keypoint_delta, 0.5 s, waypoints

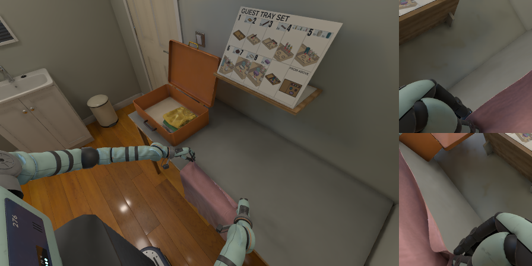R 127 795 317, 13 92 36, 31 -38 87, 0, tips 13 36 103, 17 47 106, 4 43 104. L -91 796 575, 50 87 -4, -79 43 -43, 0, tips 12 -33 106, 18 -43 106, 6 -42 106. Base. Camera 836, -5 72 69, 100 7 0

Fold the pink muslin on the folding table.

R500500500t502515493i500488495m500496498 L500500500t503474490i499516493m498509495 B500500500
